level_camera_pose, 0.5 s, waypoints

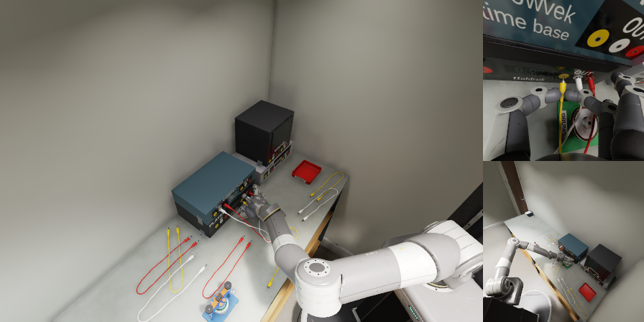R 20 974 765, -36 62 70, 67 -34 66, 4, tips 0 -16 159, 30 95 176, 0 11 161, -30 94 177. Base. Camera 1017, 0 67 75, 100 1 0
R505744441464562570567466566004t500500500i500500500m500500500r500500500 B500500500

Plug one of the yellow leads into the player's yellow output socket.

R505743443462559572568465564000t500523483m500466472
